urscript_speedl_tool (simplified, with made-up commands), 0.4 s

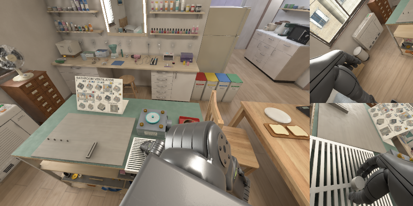R -54 706 329, 0 100 0, -67 0 74, 40, tips 13 12 105, 20 64 105, 5 65 105, -8 34 56, -17 33 50. L -487 337 -297, 0 100 0, 89 0 -46, 81, tips 13 10 103, 18 -89 104, 3 -90 105, -11 -90 102, -24 -88 86. Base. Head -62 42. Camera 757, 0 67 74, 100 0 0

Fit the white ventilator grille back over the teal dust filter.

right: speedl(in_tool([0.000, 0.000, 0.000, 0.00, 0.00, 0.00]), a=5)
right: rq_move(197)
right: set_thumb([0.000, 0.005, 0.000])
right: set_index([0.000, -0.009, 0.000])
right: set_middle([0.000, -0.009, 0.000])
right: set_ring([0.000, 0.000, 0.000])
right: set_little([0.000, 0.000, 0.000])
left: speedl(in_tool([0.000, 0.001, 0.000, 0.00, 0.00, 0.00]), a=5)
left: rq_move(0)
left: set_thumb([0.000, 0.000, 0.000])
left: set_index([0.000, 0.000, 0.000])
left: set_middle([0.000, 0.000, 0.000])
left: set_ring([0.000, 0.000, 0.000])
left: set_little([0.000, 0.000, 0.000])
set_base([0.000, 0.000, 0.000])
set_head([0.00, 0.00])
